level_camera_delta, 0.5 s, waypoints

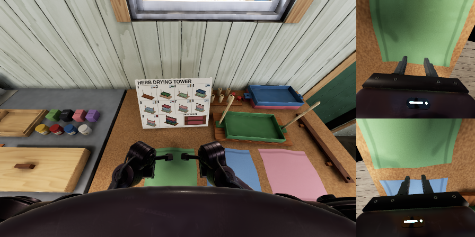R 113 596 136, 0 100 0, 0 0 100, 30. L -119 596 133, 0 100 0, 0 0 -100, 45. Base. Head 0 54. Camera 663, 0 81 58, 100 0 0

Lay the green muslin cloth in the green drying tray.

R501500500500500500500 L501500500500500500500 B494537501
